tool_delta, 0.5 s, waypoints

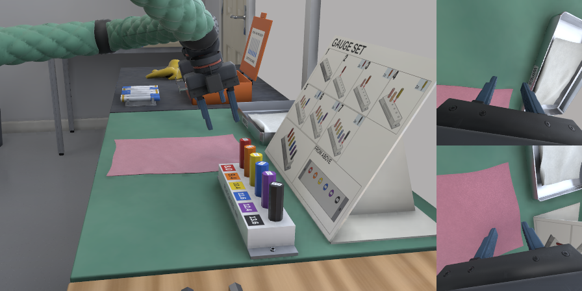R 8 283 1058, 25 97 5, 96 -25 15, 52. L -20 282 1249, 25 97 4, 96 -26 14, 51. Base. Camera 362, 0 31 95, 100 0 0

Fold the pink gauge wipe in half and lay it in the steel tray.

R418393500530500502503 L417398499530500501504 B500500500
